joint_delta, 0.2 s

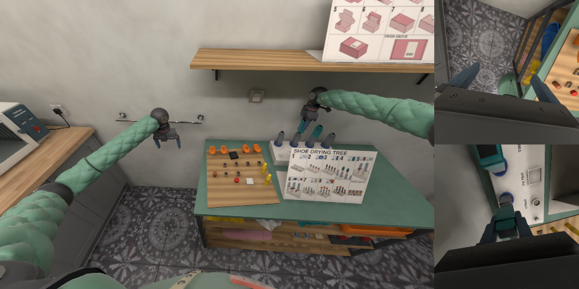R joints 87 47 -103 65 -86 75 -72, 949 -496 1050, 0 0 -100, -100 -1 0, 36. L joints 39 45 -41 102 58 -103 41, 760 329 1006, 0 0 -100, 6 -100 0, 110. Torso joints 875. Base. Camera 149 4 1637, 71 5 -70, 6 -100 0

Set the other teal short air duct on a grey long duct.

R496499500497497495499492 L500500500501500500500500 B500500500
